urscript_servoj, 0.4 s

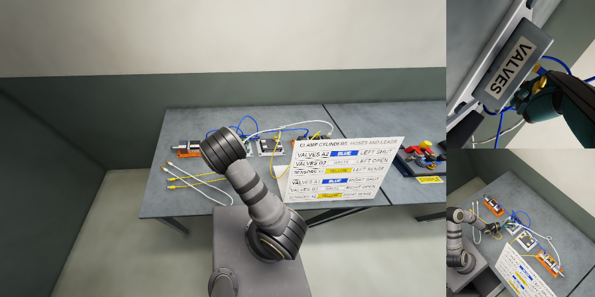R joints -48 45 -26 131 -130 61 105, 496 -8 918, 48 -84 -24, 87 49 0, 0, tips 14 47 97, 20 44 103, 4 39 97. Torso joints 581. Base. Camera 13 155 1543, 59 -3 -81, -6 -100 0
servoj([-0.8401, 0.7839, -0.4544, 2.2941, -2.2620, 1.0595, 1.8328])
rq_move(255)
set_thumb([0.014, 0.047, 0.097])
set_index([0.020, 0.044, 0.103])
set_middle([0.004, 0.039, 0.097])
set_torso([0.581])
set_base([0.000, 0.000, 0.0000])

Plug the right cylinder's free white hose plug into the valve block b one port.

servoj([-0.8396, 0.7866, -0.4534, 2.2896, -2.2604, 1.0576, 1.8308])
rq_move(169)
set_thumb([0.013, 0.025, 0.104])
set_index([0.020, 0.054, 0.105])
set_middle([0.008, 0.076, 0.108])
set_base([0.000, 0.000, 0.0001])
